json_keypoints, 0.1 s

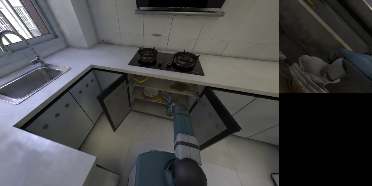R 806 -103 454, 89 -14 -43, 42 -6 90, 0, tips 14 38 123, 24 52 125, 7 53 124. Base. Head 6 46. Camera 21 181 1272, 69 7 -72, 10 -100 0
{"arm": {"points": [698.6, -85.6, 505.2, 801.6, -102.1, 444.9, 810.0, -103.4, 463.0], "thumb": [14.5, 37.7, 123.2], "index": [24.0, 52.2, 124.5], "middle": [7.0, 53.0, 124.0]}, "base": [0.0, 0.0, 0.000], "head": [0.099, 0.800]}

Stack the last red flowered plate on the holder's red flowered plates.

{"arm": {"points": [707.5, -86.0, 504.6, 805.2, -101.3, 436.0, 815.1, -102.9, 453.3], "thumb": [16.3, 53.7, 118.0], "index": [21.3, 41.7, 120.0], "middle": [4.9, 41.3, 116.6]}, "head": [0.097, 0.800]}
